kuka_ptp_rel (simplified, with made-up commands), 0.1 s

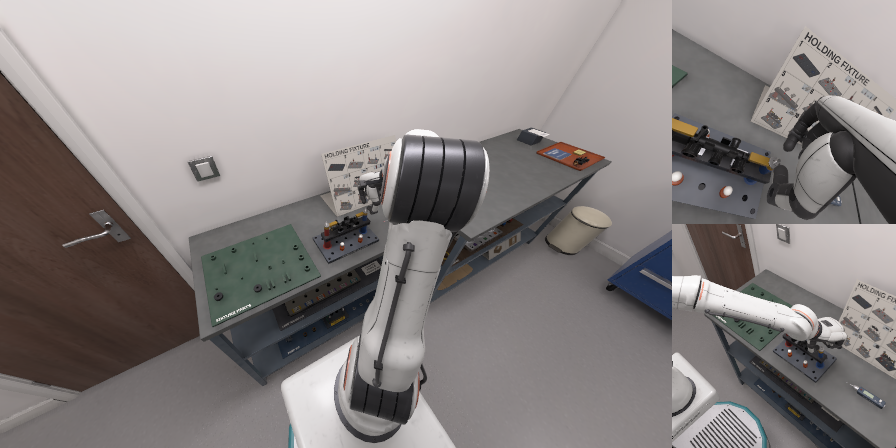R joints 41 14 107 27 38 -67, 566 -323 155, -1 2 -100, 99 -17 -2, 14, tips 25 42 155, 25 91 156, 9 63 92, -14 59 82, -31 59 74. Torso joints 525. Base. Head -28 45. Camera 13 116 745, 63 -34 -70, -47 -88 0

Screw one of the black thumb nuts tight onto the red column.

PTP_REL {A1 0.02, A2 -0.05, A3 -0.12, A4 -0.18, A5 0.17, A6 0.10}
GRIP(16.2)
SET_middle({middle_x 0.0, middle_y -0.1, middle_z 2.5})
SET_ring({ring_x 0.0, ring_y -0.2, ring_z 3.0})
SET_little({little_x 0.1, little_y -0.4, little_z 1.8})
